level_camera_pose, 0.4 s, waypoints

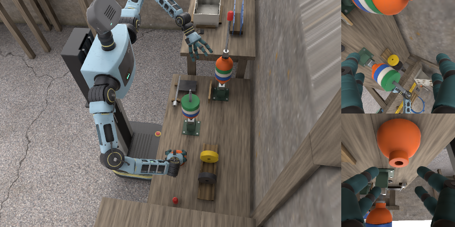R -78 1410 659, 5 74 67, -100 1 6, 57, tips 19 -37 131, 19 37 131, -19 36 131, -19 -37 131. L 88 1113 1127, 43 67 -60, 52 -73 -44, 112, tips 19 66 131, 19 -66 131, -19 -66 131, -19 66 131. Base. Camera 2125, -7 83 55, 100 8 0
R480853415505574567400501506057t500500500i500500500m500500500r500500500 L522778532543567440552427456112t500500500i500500500m500500500r500500500 B500500500

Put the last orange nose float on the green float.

R481863423504576565400500506058 L522778532543567440552427456111
